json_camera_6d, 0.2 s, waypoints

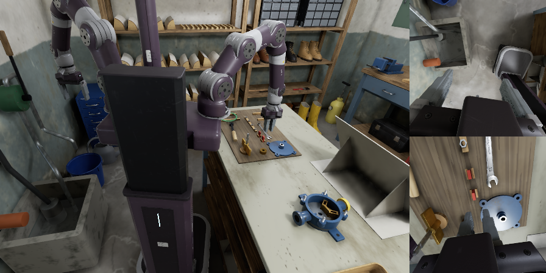R 340 -40 1154, -1 83 55, 97 -11 19, 21. L -635 -196 1072, -2 83 56, 100 6 -6, 94. Base. Camera 716, 2 -83 -56
{"right": {"position": [0.340, -0.040, 1.154], "rotation": [-0.223, -0.541, 0.811, 0.975, -0.113, 0.192], "gripper": 0.021}, "left": {"position": [-0.635, -0.196, 1.072], "rotation": [0.080, -0.558, 0.826, 0.997, 0.061, -0.056], "gripper": 0.094}, "base": [0.000, 0.000, 0.000]}

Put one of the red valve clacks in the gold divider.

{"right": {"position": [0.329, -0.033, 1.182], "rotation": [-0.223, -0.550, 0.805, 0.975, -0.112, 0.193], "gripper": 0.021}, "left": {"position": [-0.635, -0.196, 1.073], "rotation": [0.080, -0.559, 0.826, 0.997, 0.060, -0.056], "gripper": 0.094}, "base": [0.000, 0.000, 0.000]}
